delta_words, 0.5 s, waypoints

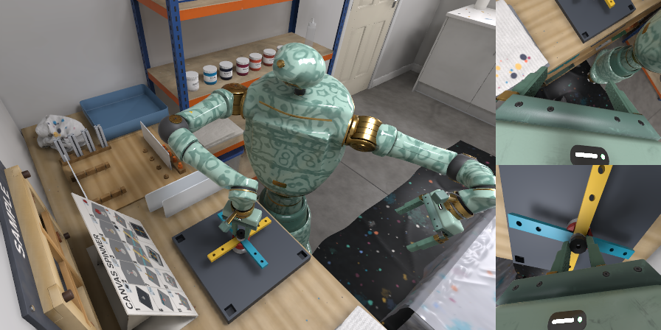R 15 822 552, 0 100 1, -93 0 37, 31. L 464 660 472, -56 83 8, 13 -1 99, 110. Base. Camera 934, 3 68 73, 100 -4 0

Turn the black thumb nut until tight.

R left 2 up 1 away 1 cw 38 close 8 L right 0 B500500500
